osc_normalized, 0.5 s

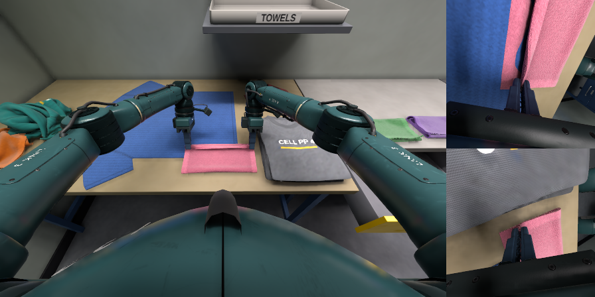R 525 -114 829, -43 0 -91, -91 0 43, 4. L 525 138 828, -43 -1 -90, -90 0 43, 4. Base. Head 0 50. Camera 106 0 1308, 64 0 -77, 0 -100 0

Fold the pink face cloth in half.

[0.007, 0.000, -0.002, 0.001, -0.032, 0.000, 0.58, 0.007, -0.003, -0.002, 0.013, -0.046, 0.000, 0.58, 0.000, 0.000, 0.000, 0.000, 0.000]
